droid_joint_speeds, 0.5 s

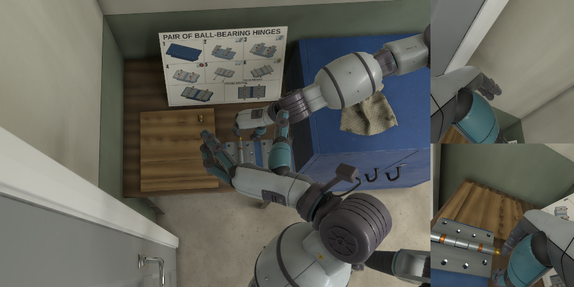R joints 51 70 -63 111 43 -42 51, 622 -351 72, 3 12 -99, 100 8 4, 14, tips 21 35 153, 22 85 156, 9 54 93. L joints 80 0 -32 121 20 -111 116, 617 -148 706, 43 -82 -37, -85 -51 15, 119, tips 21 14 152, 30 -130 154, 6 -130 154. Torso joints 550. Base. Camera 602 88 1385, 8 -27 -96, -96 -29 0

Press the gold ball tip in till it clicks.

[0.01, -0.02, 0.00, -0.02, 0.01, -0.02, -0.02, 1.00, 0.000, 0.000, 0.000, 0.001, -0.008, -0.003, 0.000, 0.000, 0.000, 0.00, 0.00, 0.00, 0.00, 0.00, 0.00, 0.00, 0.00, 0.000, 0.000, 0.000, 0.000, 0.000, 0.000, 0.000, 0.000, 0.000, 0.000, 0.000, 0.000, 0.000]
